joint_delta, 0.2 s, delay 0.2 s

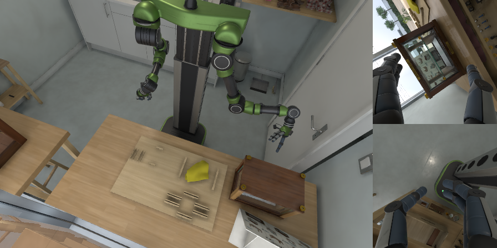R joints -10 -51 135 -40 -86 -118, 110 -295 836, -33 -13 -93, -56 83 8, 31, tips 0 -25 145, 12 24 146, -12 24 147. L joints 95 21 85 38 -98 -126, 226 696 968, 87 -33 -36, -11 59 -80, 126, tips 0 75 146, 12 -74 147, -12 -74 147. Torso joints 646. Base. Camera 979 303 2038, -53 -14 -83, -35 94 6

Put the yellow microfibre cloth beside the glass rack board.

done
